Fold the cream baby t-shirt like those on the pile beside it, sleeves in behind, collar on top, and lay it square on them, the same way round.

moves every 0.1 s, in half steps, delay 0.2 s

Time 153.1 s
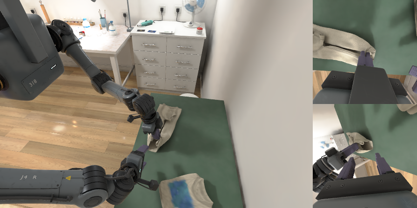C543 R486655335526557578482582446061e396576277 L500665363523597498469506405003e425631427

L497516494500500503500
L498518496
L500518494501500501500
L500518494501500501500
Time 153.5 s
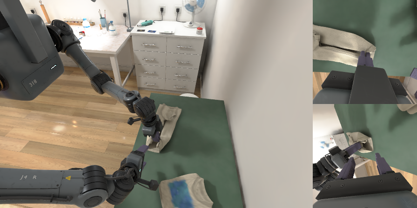C543 R486655335526557578482582446061e396576277 L499669362521598498469505405003e425630427

L498518493
L498518496500500503500
L498518496
L498516496501500501500
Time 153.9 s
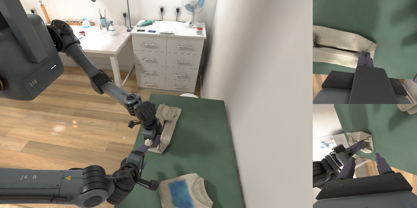C543 R486655335526557578482582446061e396576277 L499673361520598499469505405003e425629426

L497516497503500503500
L500514497
L501514499500500503500
L500512500
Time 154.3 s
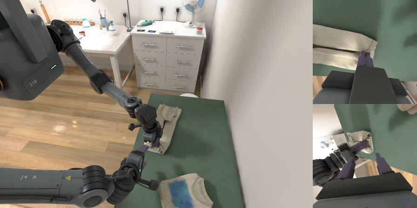C543 R486655335526557578482582446061e396576277 L499676360518598500469506405003e425628424

L500508500
L500504500501500501500
L500502500
hold
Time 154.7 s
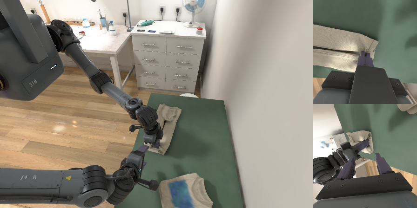C543 R486655335526557578482582446061e396576277 L499678360517599500469505405003e426627424

hold
L499498499500500500510
L498498496500500500513
L498496496
L498496496501500501518e510488498
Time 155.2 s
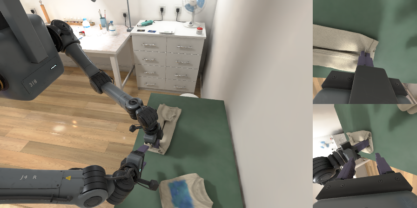C543 R486655335526557578482582446061e396576277 L499678359516599500469505405003e426627423

L498496496
L501498499503500500505
L499498499
L499498499501500501506
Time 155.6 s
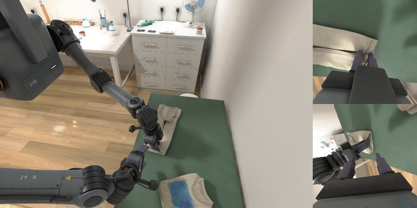C543 R486655335526557578482582446061e396576277 L498677359516599501469506405026e427625423

L500500500503500500500
L501498501503500500506
L500500503503500500500
L500500503504500498500
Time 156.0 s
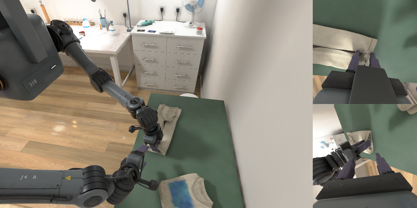C543 R486655335526557578482582446061e396576277 L498677358516599503469508405038e427624422

hold
hold
L500502500
L500504500
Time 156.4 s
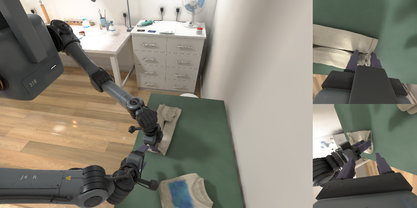C543 R486655335526557578482582446061e396576277 L498677359517598505469510406038e428624422

L500506500
L500508500
L500510500
L500510500
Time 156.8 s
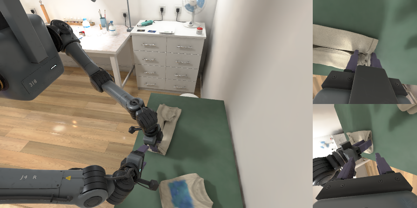C543 R486655335526557578482582446061e396576277 L498678359517598505469510406038e428624422

L500510500
L500508500
L500508500
hold
L499508501
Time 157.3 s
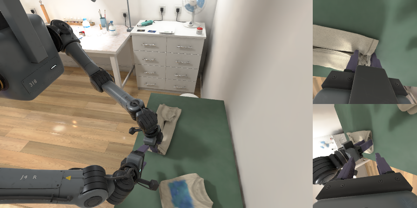C543 R486655335526557578482582446061e396576277 L499679359517598505469510406038e428623422

hold
L499508501503500500494
L499508504
L499508504504498498490
L500508506504498498500
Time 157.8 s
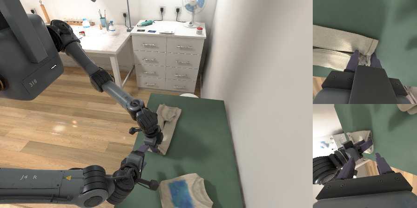C543 R486655335526557578482582446061e396576277 L499679359517598505468510406038e428623422

L500510506506500500490
L500508508507500498496
L499508510506500497490
L499510510504500498490
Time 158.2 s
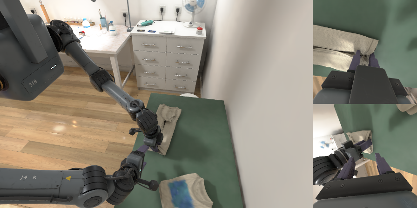C543 R486655335526557578482582446061e396576277 L499679359517598508469513406028e428622421

L500510508506500500490
L500510508507500498500
L499508510507500498492
L500510511
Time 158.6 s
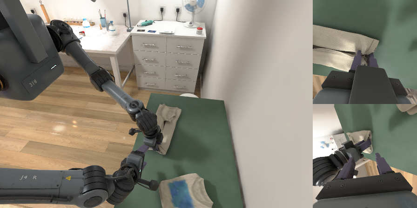C543 R486655335526557578482582446061e396576277 L499679359518598510469516406018e428621421

L500510508506500500497
L500510508507500498500
hold
L499510510504500498500
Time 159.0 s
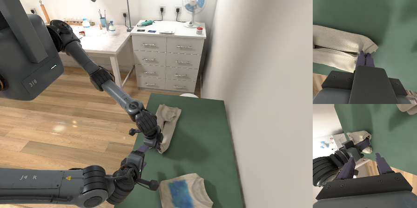C543 R486655335526557578482582446061e396576277 L499679360519597514469519407007e429620420

L500510511506500500500
hold
hold
L497510506501500499495
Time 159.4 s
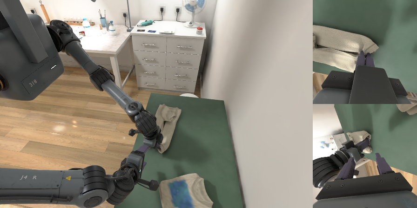C543 R486655335526557578482582446061e396576277 L500679361520597516469522407007e429619420

hold
hold
hold
hold
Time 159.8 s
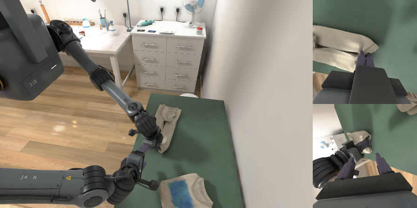C543 R486655335526557578482582446061e396576277 L499679361521596516469522407005e429620420

hold
L499506507
L499500507500500500500
L499492507499500499500
L497486506497500497500
L499480504496500496500
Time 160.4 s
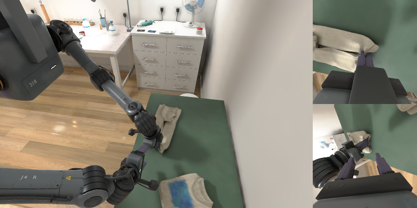C543 R486655335526557578482582446061e396576277 L499679362521596516470522407005e429622422

L500476506494502497500
L502476507494502497500
L502476507494500497500
L503476508496500496500
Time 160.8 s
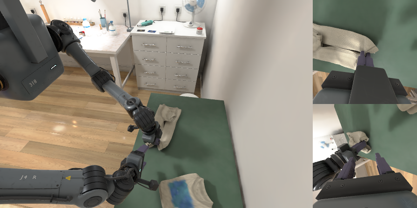C543 R486655335526557578482582446061e396576277 L499674363524596512469519407005e428626426

L504476510494502497500
L505478513494502497500
L503480514494500497500
L505482513494500497500
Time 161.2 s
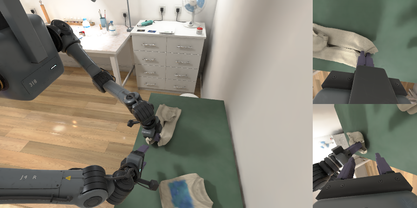C543 R486655335526557578482582446061e396576277 L500668365526596507469515406005e427630429

L503484511
L503486508497500497500
L503490506
L502496504
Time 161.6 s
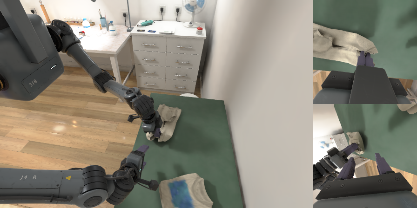C543 R486655335526557578482582446061e396576277 L501665368528596504469513406005e427632431

hold
hold
hold
L502496504497500500500
L503490508496500499500
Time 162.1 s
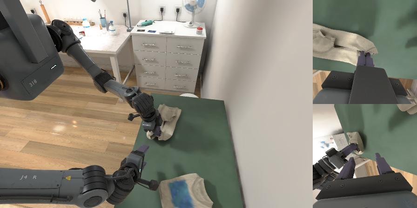C543 R486655335526557578482582446061e396576277 L501664368528596504469513406005e427632432

L502486513494500497500
L503482514493500496500
L503482514493502496500
L505482515494502497500
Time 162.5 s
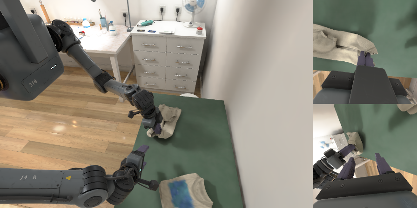C543 R486655335526557578482582446061e396576277 L502661371530595500469509405005e426635434

L506482517493500496500
L506480520491500495500
L505482521490500496500
R500500503 L506482522489500497500
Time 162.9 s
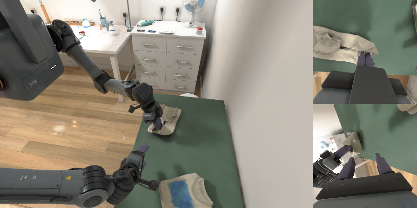C543 R486655335526557578482582446061e396576277 L503657374533594494469505405005e424638437

R504500510 L508482524487500496500
R506502520501500499503 L509482525487500496500
R509502528504500498500 L509484528486498498500
R512502531504500498506 L508484527486500498500
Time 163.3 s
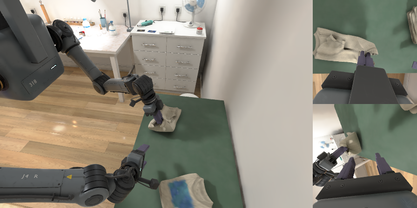C543 R487655337526557578482582446061e397577277 L504653380536592485469497405005e421641438

R512502534504500498500 L508486527484500496500
R512502534504500498500 L509490525486500498500
R508502521 L506496517493500499500
L503498506
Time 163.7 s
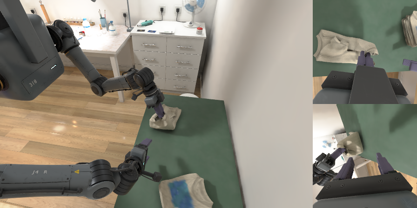C543 R489655344526554580483584449067e400579280 L506650386537589475469487406005e417644438

L500500500499498499500
R500500500 Le502504510
L500500500
R503500506503500500503 L502498504497500500500
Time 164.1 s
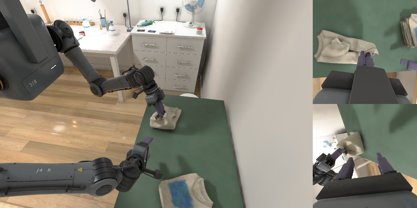C543 R490655345527554580483584449067e400580280 L507650386538589474469485406005e416645439

R509502520504500498500 L506496514492500500500
R511504529504500498500 L506496522487500502500
R506504522 L503498517e496502499
Le506500508
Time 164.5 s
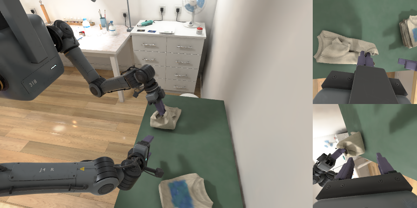C543 R491656349527552581484586451067e402582281 L508649389537588469469480407005e415646437

hold
R500500497500500500504
R505502513501500499500 L502498510496500502500e501498499
R512504531504500498500 L506496522489500500500e494498489
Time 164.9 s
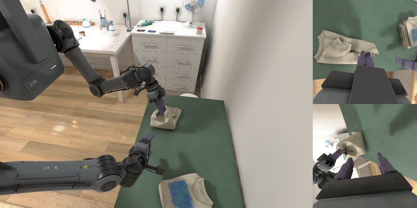C543 R492656350527551581484586451074e402582282 L508649390537587469470480407005e415646438

R512504531 L508496521489498500500e494498489
R505502515 Le503498497
L500500500
Le513494504
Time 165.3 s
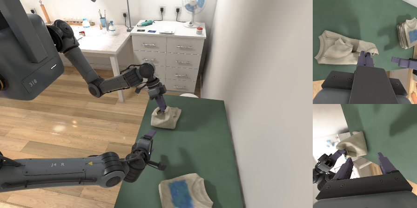C543 R494657355527550582485587453074e405584284 L509648393537585463470473408005e415645437

hold
R501500501501500499503 L501500501e514490502
R505504515503500500500 L503500511493500502500e508492494
R511506532504500498500 L508496521487500502500e500496486
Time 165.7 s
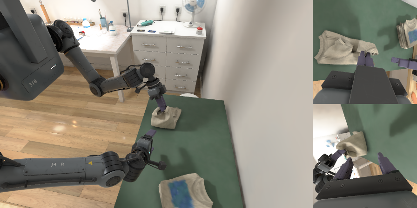C543 R494657355527549583485587453074e405584284 L509649393537585463470474408005e417644438

R511504529504500498500 L506498520490500502500e498496490
R505500513 Le504494498
L500500500
R503502508503500500504 L503498506497500500500e508494500
